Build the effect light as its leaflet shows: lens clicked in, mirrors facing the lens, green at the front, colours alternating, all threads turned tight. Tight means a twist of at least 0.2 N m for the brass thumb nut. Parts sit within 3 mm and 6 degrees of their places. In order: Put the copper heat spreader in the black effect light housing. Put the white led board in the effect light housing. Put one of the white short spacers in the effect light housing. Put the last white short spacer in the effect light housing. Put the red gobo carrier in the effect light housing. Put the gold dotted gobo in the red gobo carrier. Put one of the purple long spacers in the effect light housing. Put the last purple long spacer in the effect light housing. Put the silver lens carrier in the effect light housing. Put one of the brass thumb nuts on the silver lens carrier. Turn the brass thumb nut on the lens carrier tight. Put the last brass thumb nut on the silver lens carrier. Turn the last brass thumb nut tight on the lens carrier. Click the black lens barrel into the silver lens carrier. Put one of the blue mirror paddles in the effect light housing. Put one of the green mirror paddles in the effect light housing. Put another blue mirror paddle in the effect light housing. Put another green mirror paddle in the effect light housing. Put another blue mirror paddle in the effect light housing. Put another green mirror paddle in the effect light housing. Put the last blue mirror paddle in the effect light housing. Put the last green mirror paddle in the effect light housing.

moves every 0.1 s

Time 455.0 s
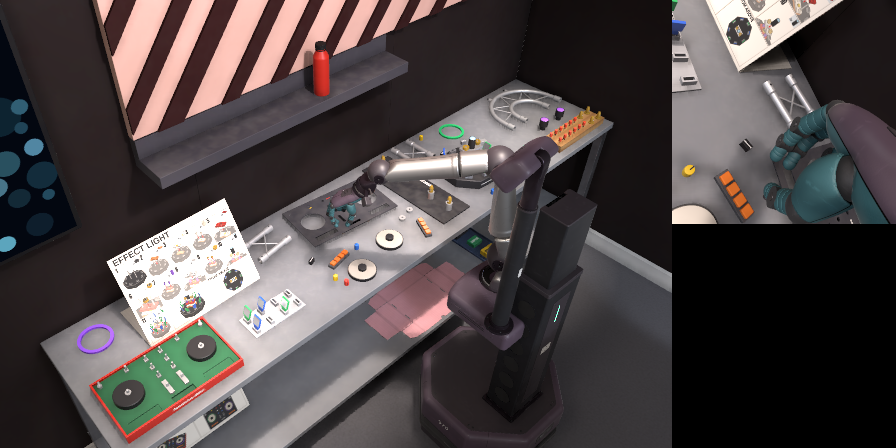C542 R500845635500600500401500515020t515529624i524564625m506564625r490540566l479539560e617776625

B499567500
B499564499
B498561499
B498558500
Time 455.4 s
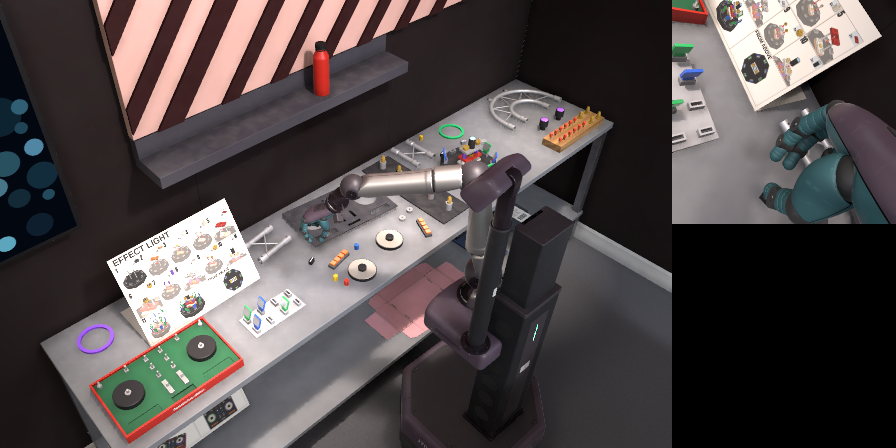C542 R480845618500600500401500515020t515529624i524564625m506564625r490540566l479539560e597776607

B499555500
B499551500
B499547500
B499543500
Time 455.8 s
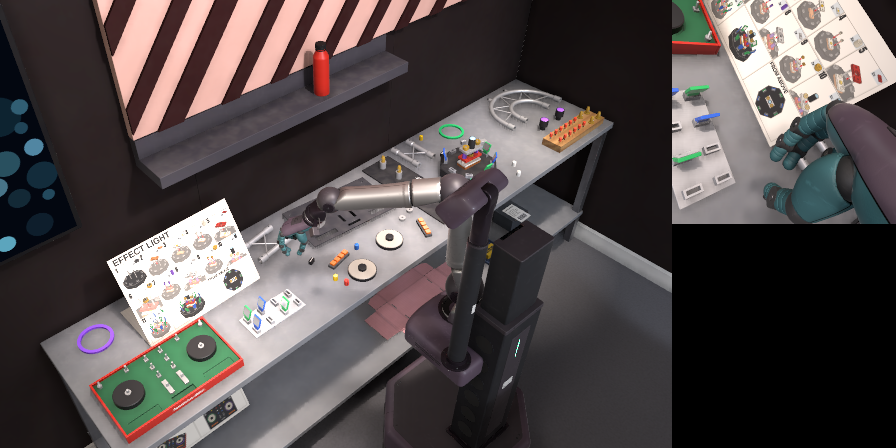C542 R464845603500600500401500515020t515529624i524564625m506564625r490540566l479539560e580776592

B500539499
B500535499
B499531500
B499526500
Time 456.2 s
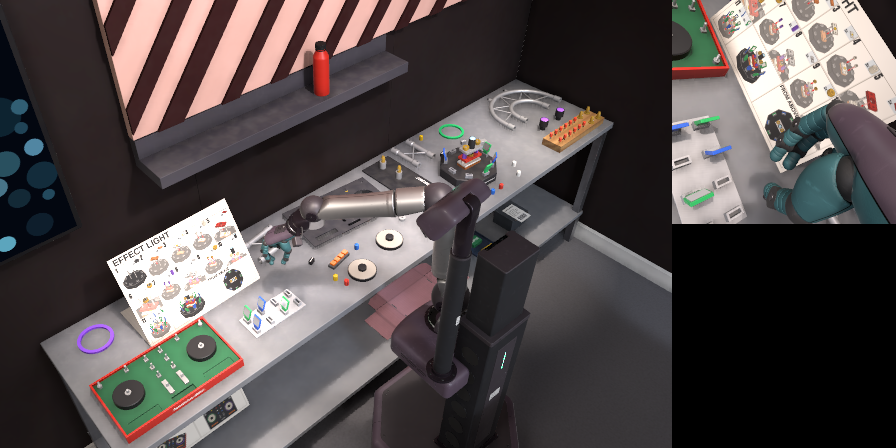C542 R453845594500600500401500515020t515529624i524564625m506564625r490540566l479539560e568776582

B499521500
B500516500
B500511500
B500507500
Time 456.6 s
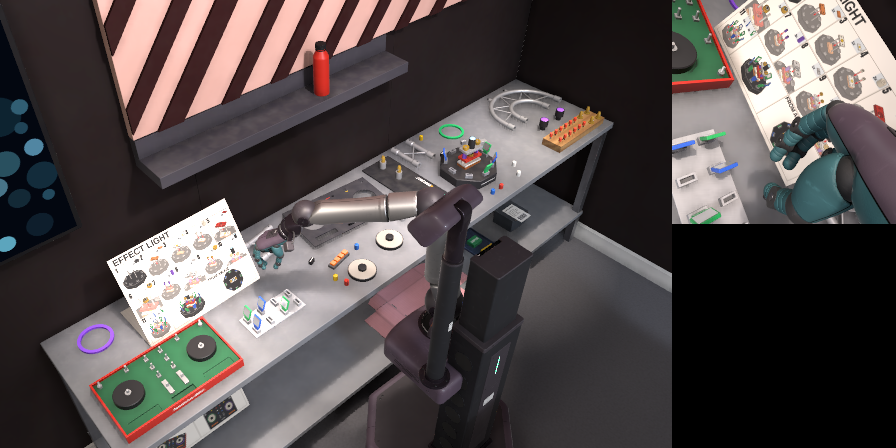C542 R448845590500600500401500515020t515529624i524564625m506564625r490540566l479539560e563776577

hold
hold
hold
R499507499500489504500
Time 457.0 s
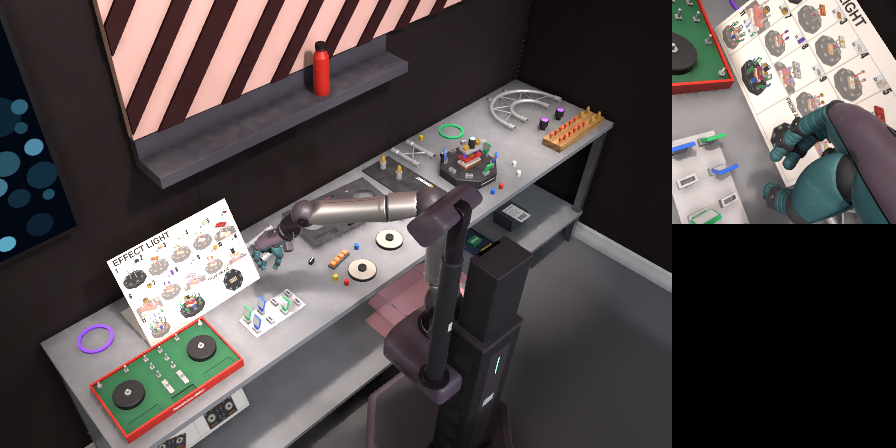C542 R448845590500600500401500515020t515529624i524564625m506564625r490540566l479539560e562776577

R497516499500477507500
R495526500500468510500
R494531501499464511500
R494533501498462512500
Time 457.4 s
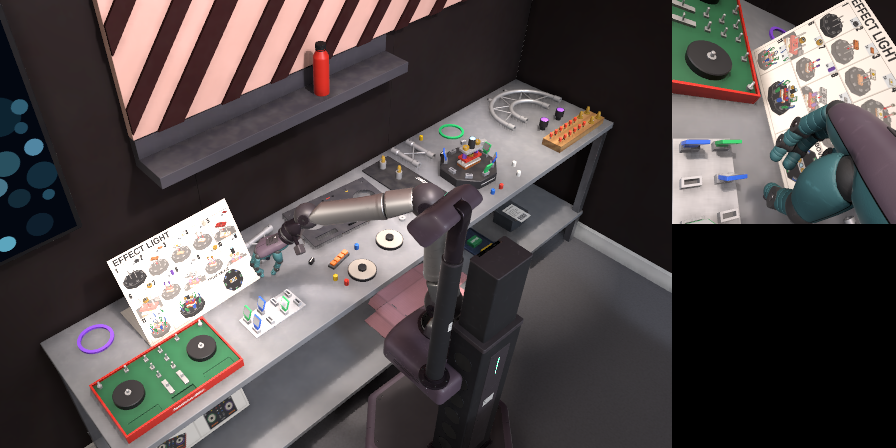C542 R446853589491600498402491482020t515529624i524564625m506564625r490540566l479539560e561777583

R494534501497462512500
R493535501495462512500
R493536501494463512500
R494534501494470510500
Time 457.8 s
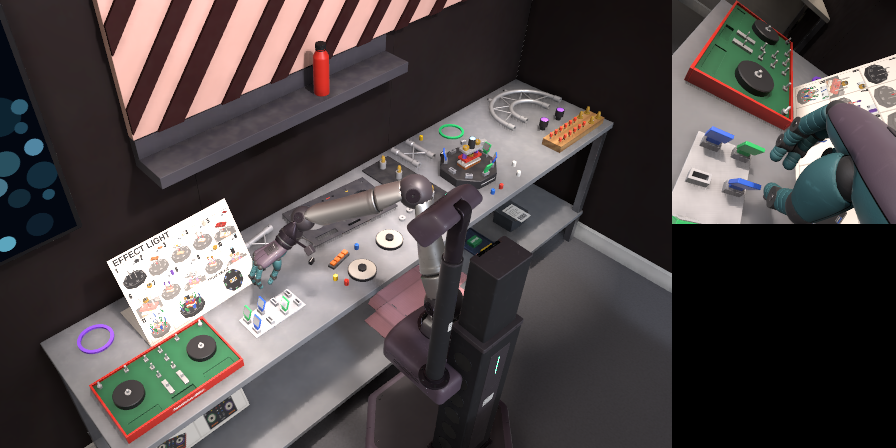C542 R443865589482598488419478446020t515529624i524564625m506564625r490540566l479539560e555786604

R497531501496478507500
R499521500
R500512500499494502500
hold
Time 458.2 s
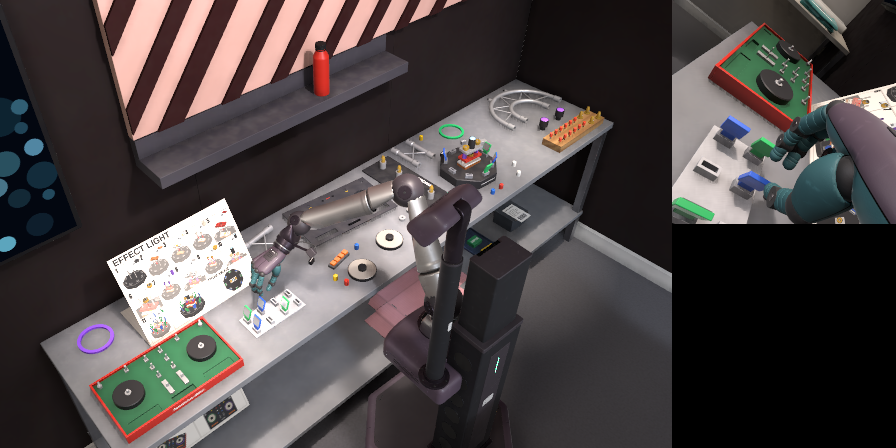C542 R442871589480596482428473435020t515529624i524564625m506564625r490540566l479539560e551795616

hold
hold
hold
R499510498
R497520496499499500500
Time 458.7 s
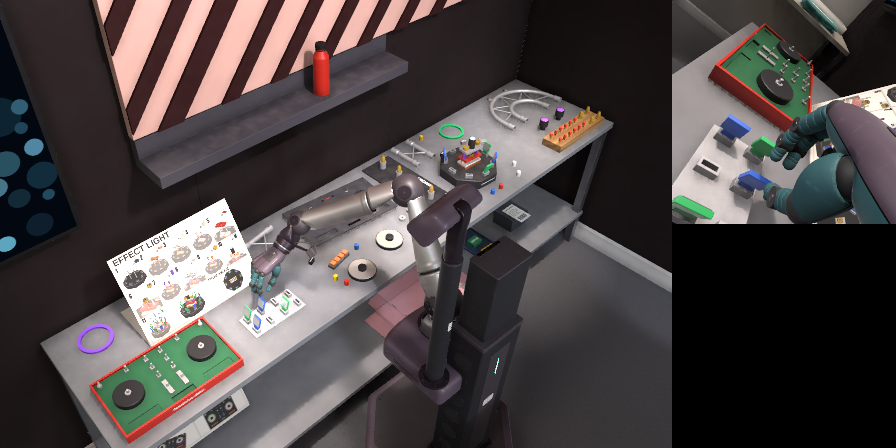C542 R442872589480596482429473435020t515529624i524564625m506564625r490540566l479539560e551795617

R495528494
R495528494
R496520495
hold
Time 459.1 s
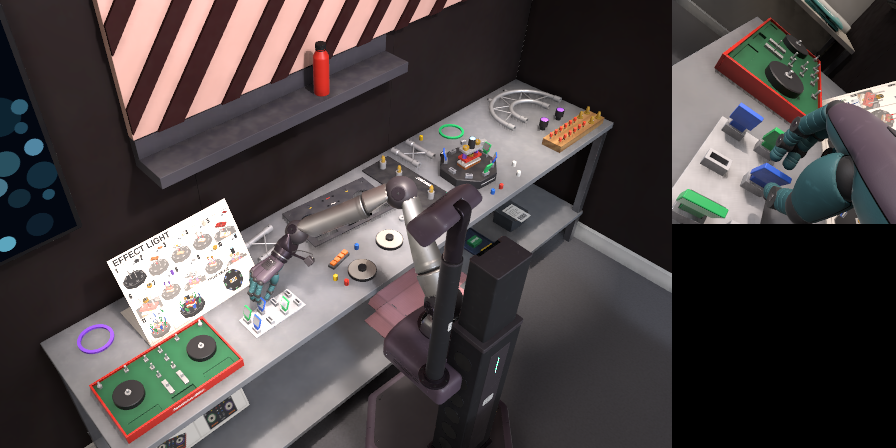C542 R440881587480596481429473435020t515529624i524564625m506564625r490540566l479539560e547800620

hold
hold
hold
hold
Rt500504500i500495500m500495500
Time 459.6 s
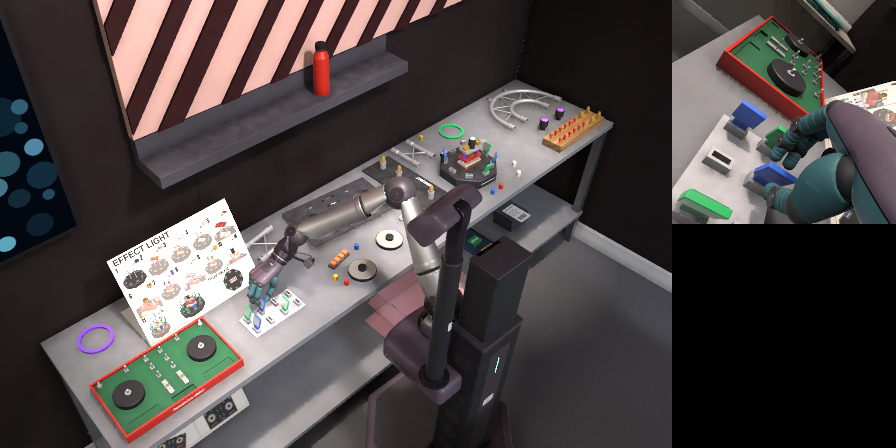C542 R440882587480596481429473435020t515530624i524564625m506564625r490540566l479539560e546801620

hold
Rt500504500i500495500m500495500
Rt500504500i500495500m500495500
Rt500504500i500495500m500495500
